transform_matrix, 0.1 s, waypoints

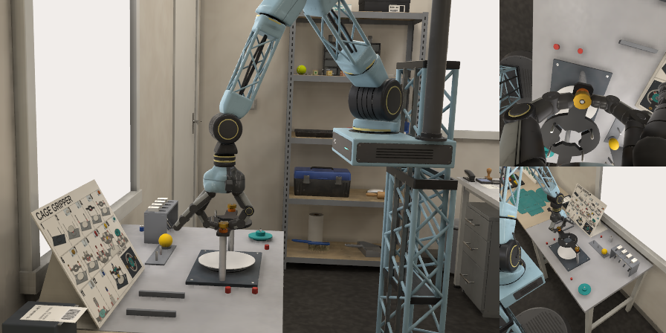R 539 323 157, 0 1 -100, 100 10 0, 22, tips 0 -25 157, 30 126 155, 0 21 159, -30 119 162. Base. Camera 515 1873 574, -3 -99 -15, -100 2 3
matrix: -0.099 0.995 0.001 0.539 0.995 0.099 0.012 0.323 0.012 0.002 -1.000 0.157; gripper: 0.022; thumb: 0.000 -0.025 0.157; index: 0.030 0.126 0.155; middle: 0.000 0.021 0.159; ring: -0.030 0.119 0.162
base: 0.000 0.000 0.000

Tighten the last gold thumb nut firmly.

matrix: 0.388 0.921 0.006 0.538 0.921 -0.388 0.010 0.326 0.012 0.002 -1.000 0.158; gripper: 0.007; thumb: 0.000 -0.011 0.150; middle: 0.000 -0.003 0.146; ring: -0.030 0.121 0.160
